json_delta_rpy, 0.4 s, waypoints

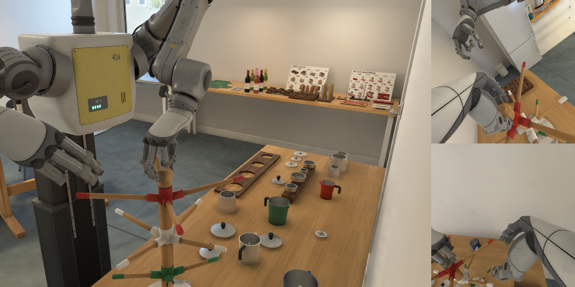R 462 -403 493, 5 64 -77, 100 -9 -1, 58, tips 13 14 134, 26 88 136, 7 88 135, -11 43 71. L 453 -172 395, 0 1 -100, 2 100 1, 33, tips 14 -23 134, 25 -72 134, 7 -73 134, -11 -44 67. Base. Camera 905 -745 727, -45 83 -34, 87 48 2

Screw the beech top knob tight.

{"right": {"position": {"x": 2.4, "y": 2.3, "z": -0.2}, "rotation": {"roll": -0.1, "pitch": 0.1, "yaw": 0.0}, "thumb": {"thumb_x": -0.1, "thumb_y": 0.1, "thumb_z": 0.0}, "index": {"index_x": 0.0, "index_y": 0.2, "index_z": 0.0}, "middle": {"middle_x": 0.0, "middle_y": 0.1, "middle_z": 0.0}, "ring": {"ring_x": 0.0, "ring_y": -0.2, "ring_z": -0.5}}, "left": {"position": {"x": 3.2, "y": 1.6, "z": 0.4}, "rotation": {"roll": -0.5, "pitch": -0.2, "yaw": -43.5}, "grip": 0.16, "thumb": {"thumb_x": 0.9, "thumb_y": -15.5, "thumb_z": -3.0}, "index": {"index_x": -0.5, "index_y": 1.7, "index_z": -0.3}, "middle": {"middle_x": 0.0, "middle_y": 2.6, "middle_z": -1.1}, "ring": {"ring_x": 0.0, "ring_y": -1.1, "ring_z": -4.9}}, "base": {"forward": -0.1, "left": -0.1, "turn_left": 0.0}}
